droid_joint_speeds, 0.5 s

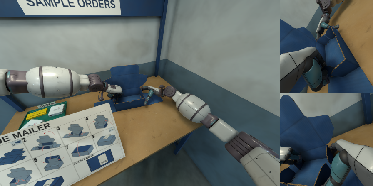R joints 75 32 -54 83 94 -38 24, 818 27 35, -23 82 -52, 96 26 -1, 119, tips 20 -44 132, 29 139 148, 6 138 150. L joints 126 54 -119 104 66 -28 3, 781 227 44, 28 18 -94, -55 84 -1, 0, tips 23 -46 132, 28 -65 136, 9 -56 78. Torso joints 425. Base. Head 3 40. Camera 224 4 568, 77 4 -64, 5 -100 0

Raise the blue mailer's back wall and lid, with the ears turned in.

[0.00, 0.00, 0.00, 0.00, 0.00, 0.00, 0.00, 0.00, 0.000, 0.022, 0.019, 0.000, -0.008, 0.003, 0.000, 0.004, -0.002, 0.00, 0.00, 0.00, 0.00, 0.00, 0.00, 0.00, 1.00, 0.000, 0.000, 0.000, 0.000, 0.000, 0.000, 0.000, 0.000, 0.000, 0.000, 0.000, 0.000, 0.000, 0.00, 0.00]
